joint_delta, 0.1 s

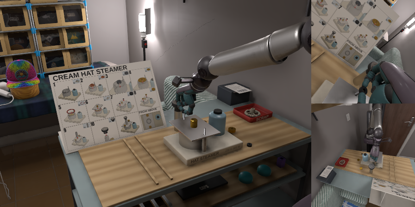R joints -34 22 -25 94 -5 29 22, 609 112 126, 3 0 -100, 100 -9 3, 5, tips 18 32 107, 18 60 108, 6 44 63, -10 43 56, -22 42 51. Torso joints 593. Base. Camera -161 690 586, 79 -47 -40, -52 -85 -2

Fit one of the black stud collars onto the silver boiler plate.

R500502500504500494501495t500503498i501495497m500500500r500500500l501499501 B500500500
